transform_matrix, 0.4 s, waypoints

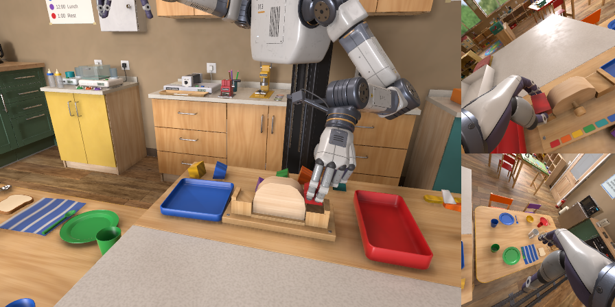R 625 7 458, 0 0 -100, 100 0 0, 96, tips 15 -12 123, 21 106 124, 4 106 125, -13 107 122, -28 104 102. L 402 511 94, 12 -12 -99, -74 -67 -1, 39, tips 15 -20 124, 24 -74 125, 6 -74 125, -10 -42 56, -22 -42 51. Base. Camera 846 866 400, -50 -78 -38, -84 54 0
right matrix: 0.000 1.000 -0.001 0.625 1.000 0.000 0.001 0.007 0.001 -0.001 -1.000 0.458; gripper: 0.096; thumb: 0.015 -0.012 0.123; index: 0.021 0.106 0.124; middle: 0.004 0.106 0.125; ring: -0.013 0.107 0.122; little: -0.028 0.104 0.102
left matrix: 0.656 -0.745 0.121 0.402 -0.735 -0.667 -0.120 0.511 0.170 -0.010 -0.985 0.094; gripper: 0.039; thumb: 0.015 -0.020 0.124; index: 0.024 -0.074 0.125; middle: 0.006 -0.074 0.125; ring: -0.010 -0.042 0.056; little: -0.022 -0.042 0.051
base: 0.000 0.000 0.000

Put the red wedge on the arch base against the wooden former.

right matrix: -0.001 1.000 -0.001 0.625 1.000 0.001 0.001 0.007 0.001 -0.001 -1.000 0.458
left matrix: 0.650 -0.749 0.127 0.401 -0.741 -0.662 -0.113 0.514 0.169 -0.021 -0.985 0.078; gripper: 0.024; thumb: 0.017 -0.036 0.121; index: 0.023 -0.064 0.123; middle: 0.006 -0.065 0.122; little: -0.021 -0.042 0.051
